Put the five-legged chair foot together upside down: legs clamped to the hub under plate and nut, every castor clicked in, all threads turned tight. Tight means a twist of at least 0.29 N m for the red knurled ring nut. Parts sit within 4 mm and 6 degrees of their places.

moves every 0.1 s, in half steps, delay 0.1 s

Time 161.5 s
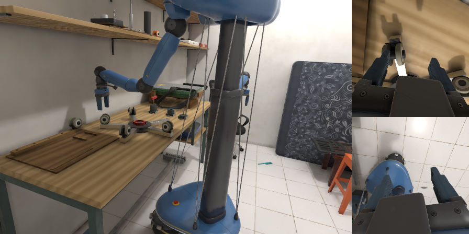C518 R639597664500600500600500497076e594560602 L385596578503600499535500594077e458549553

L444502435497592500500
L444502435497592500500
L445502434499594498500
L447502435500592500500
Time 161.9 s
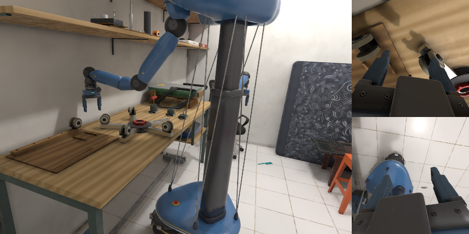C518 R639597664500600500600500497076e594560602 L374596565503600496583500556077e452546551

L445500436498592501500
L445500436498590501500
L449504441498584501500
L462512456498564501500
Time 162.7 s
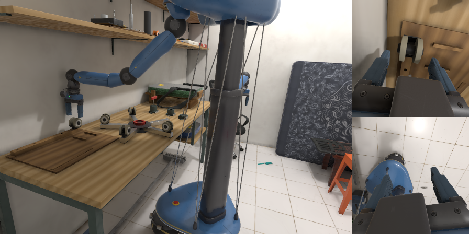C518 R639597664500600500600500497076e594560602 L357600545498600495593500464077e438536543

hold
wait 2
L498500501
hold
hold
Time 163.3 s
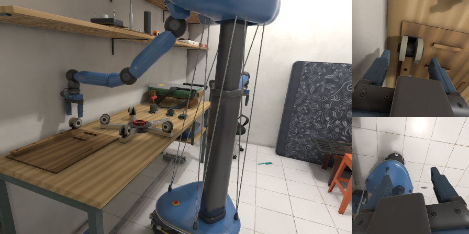C518 R639597664500600500600500497076e594560602 L357599546498600495593500464077e438536543

hold
L501516502
L500536500
L500546500
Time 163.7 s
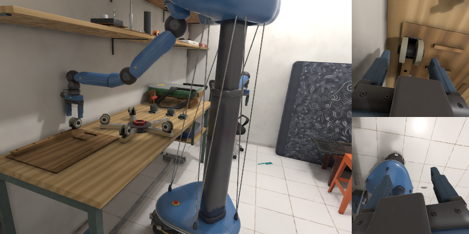C518 R639597664500600500600500497076e594560602 L357603546498600495593500464077e438536543

L500546500
L500542500
L500534500
L500518500500500500500
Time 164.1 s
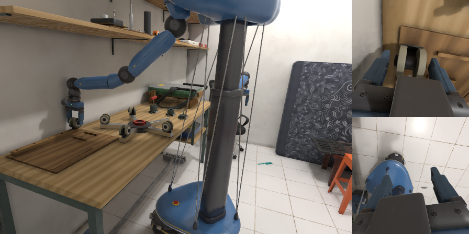C518 R639597664500600500600500497076e594560602 L357612546498600495593500464077e436534544

hold
hold
hold
L502500499500500500460
L502500499500500500460
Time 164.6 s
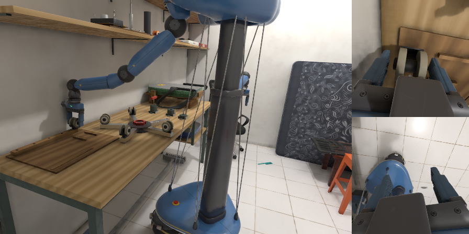C518 R639597664500600500600500497076e594560602 L357613546498600495593500464077e435533544

L500500500500500500460
L500500500500500500460
L500500500500500500490
L500500500500500500490
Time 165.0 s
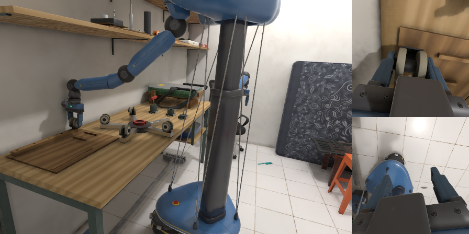C518 R639597664500600500600500497076e594560602 L357613546498600495593500464058e435533544

L500498500500500500490
L500488500
L501476502
L500464503
L503458503500498500500
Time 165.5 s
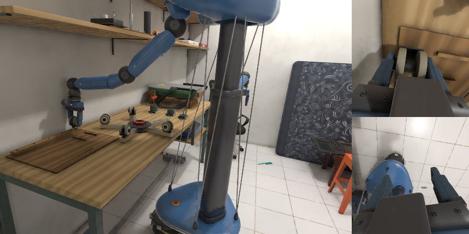C518 R639597664500600500600500497076e594560602 L357610546498600495593500464058e437534544

L516458500500494500500
L534464498500486500500
L566476498502470499500
L595488499502456499500
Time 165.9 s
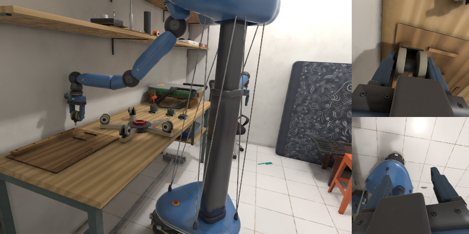C518 R639597664500600500600500497076e594560602 L365601546498600495597500476058e446543543

L613496505502446499500
L620498510502442499500
L622498519502438499500
L619500529502436499500
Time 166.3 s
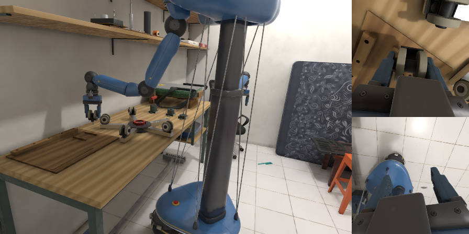C518 R639597664500600500600500497076e594560602 L387601548500600496599501513058e463553542

L615500540502436499500
L613500547500436500500
L610500555500436500500
L605500561502436499500
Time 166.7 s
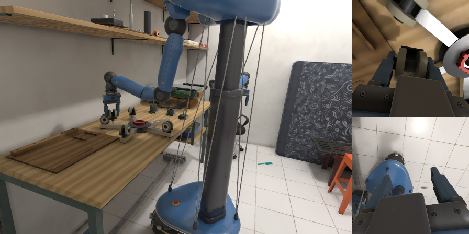C518 R639597664500600500600500497076e594560602 L413600557501600497582501558058e486559542

L600500568503436500500
L598500572503436500500
L598500575503436500500
L596500576503436500500
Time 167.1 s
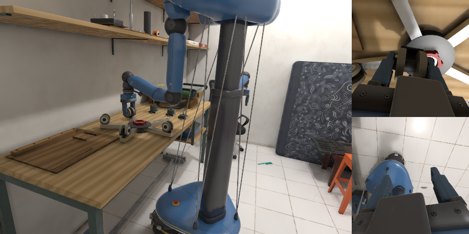C518 R639597664500600500600500497076e594560602 L435600572502600498545501589058e502561538

L595500575503436500500
L595500575503436500500
L596500576503436500500
L598500575502436499500
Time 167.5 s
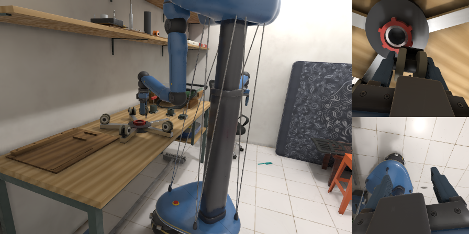C518 R639597664500600500600500497076e594560602 L456600588501600500498500600058e508560531

L598500575502436499500
L595500575500436500500
L588504570500442500500
L579508562502448499500
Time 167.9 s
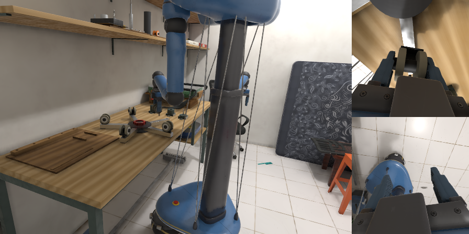C518 R639597664500600500600500497076e594560602 L477600604500600499453501588058e504560530

L555518545502464499500
L532526526502480499500
L513520510
hold
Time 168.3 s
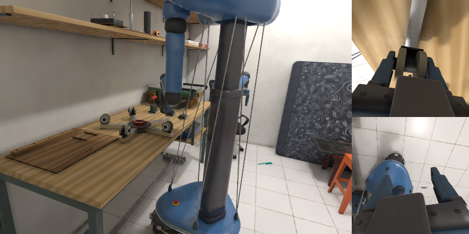C518 R639597664500600500600500497076e594560602 L487604612500600500434500575058e501561535

L500500500500500500500
hold
L500500503
L503504503
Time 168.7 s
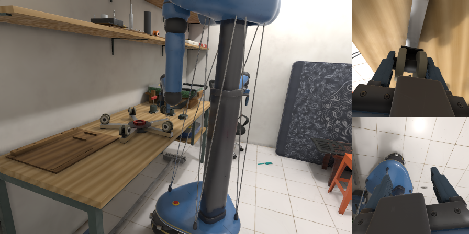C518 R639597664500600500600500497076e594560602 L487604612500600500433500575058e501561534

L504506505
L504508505
L504508505501498502500
L504508505
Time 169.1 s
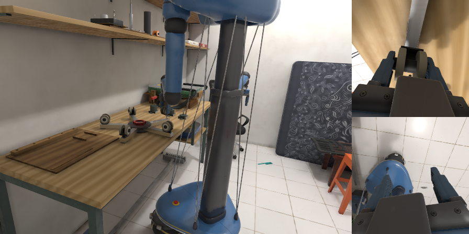C518 R639597664500600500600500497076e594560602 L488606613500600500433500575058e501561535

L503508503500500500500
L501510502
L500510500
L500510500
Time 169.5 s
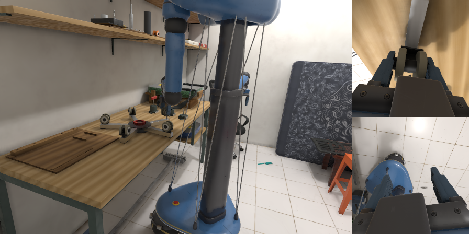C518 R639597664500600500600500497076e594560602 L489608613500600500433500574058e501561535

L500510500
L500506500
L500502500
hold
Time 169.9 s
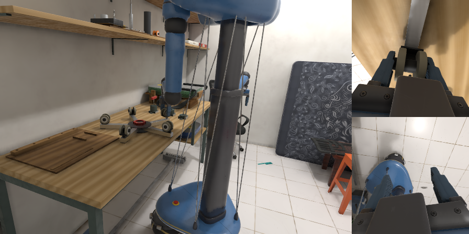C518 R639597664500600500600500497076e594560602 L488610613500600500433500574058e501561535

hold
hold
L500506500
L500516500
L500520500
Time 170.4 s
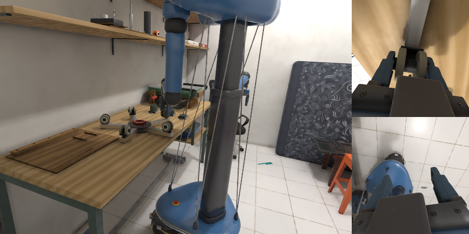C518 R639597664500600500600500497076e594560602 L488611613500600500433500574058e501561535

L500520500
L500522500
L500530500
L500530500
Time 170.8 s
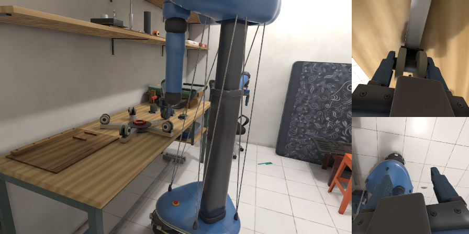C518 R639597664500600500600500497076e594560602 L488613613500600501433500574058e501560535

L500528500
L500520500
L500510500
L500502500
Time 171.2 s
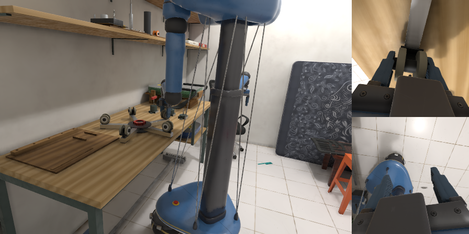C518 R639597664500600500600500497076e594560602 L488613613500600501433500574058e501560535

L501494502
L501492502
hold
hold
hold
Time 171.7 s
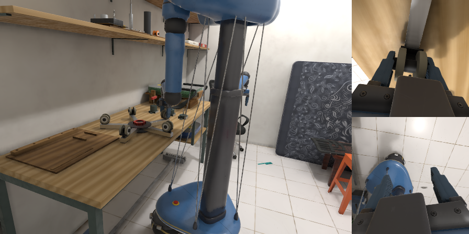C518 R639597664500600500600500497076e594561602 L488613613500600501433500574058e501561534

L501496502498500501519
L501498502
hold
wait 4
L500500500
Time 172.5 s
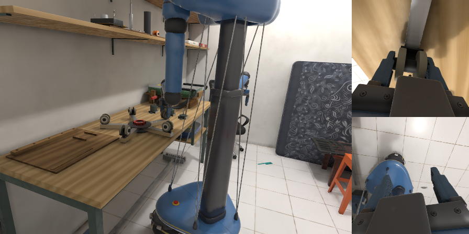C518 R639597664500600500600500497076e594560602 L488613613500600501433500574062e501560534

hold
hold
hold
hold
L500478500
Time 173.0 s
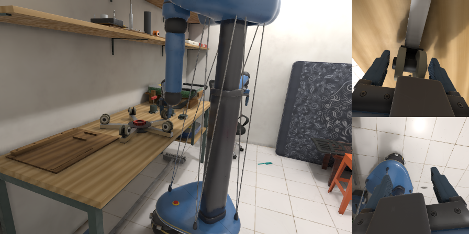C518 R639597664500600500600500497076e594560602 L488613613500600500433500574077e501561535

L500456500
L500438500
L505428496
L523440481
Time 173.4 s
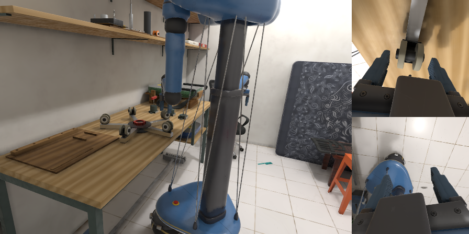C518 R639597664500600500600500497076e594560602 L489603613500600500433500574077e501561536

L545464463
L561484448
L570494440
L571500439
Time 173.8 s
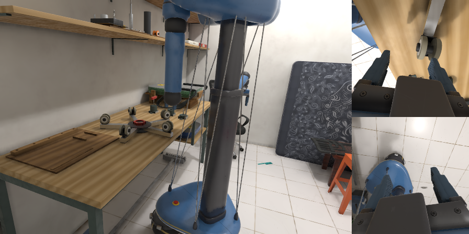C518 R639597664500600500600500497076e594560602 L499595605499600500433500574077e501560530

L565502444
L550500457
L536500471
L519502485
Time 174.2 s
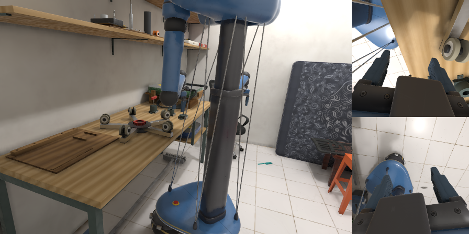C518 R639597664500600500600500497076e594560602 L512595593499600500433499574077e496558519

hold
hold
hold
hold
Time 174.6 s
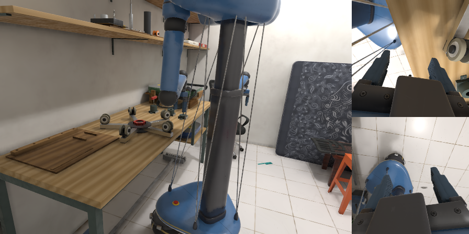C518 R639597664500600500600500497076e594560602 L513596592500600500433500574077e495558517

hold
hold
hold
hold
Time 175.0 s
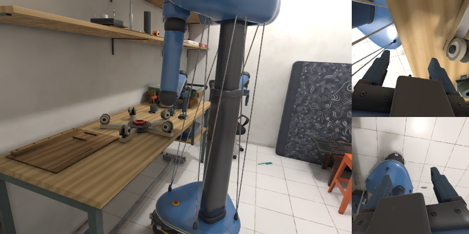C518 R639597664500600500600500497076e594560602 L513596592500600500433500574077e495558517

hold
hold
hold
hold
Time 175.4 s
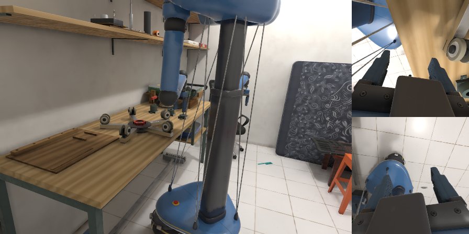C518 R639597664500600500600500497076e594560602 L513596592500600500433500574077e495558517

done
